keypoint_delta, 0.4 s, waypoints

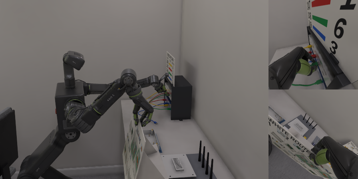R 15 530 1117, -27 96 -5, 94 27 20, 0, tips 15 36 124, 21 49 125, 4 48 124, -12 46 120, -28 48 109. L 242 720 2032, 55 83 10, 10 6 -99, 0, tips 14 -37 124, 16 -59 126, 7 -45 62, -10 -43 56, -22 -42 51. Base. Camera 905, -1 32 95, 100 2 0

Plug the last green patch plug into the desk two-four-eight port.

R501499500499501500499501500t499527488i498482492m501496498r501496498l500500500 L501500500500500505500500496t506472487i506530485m500500500r500500500l501501500 B500500500
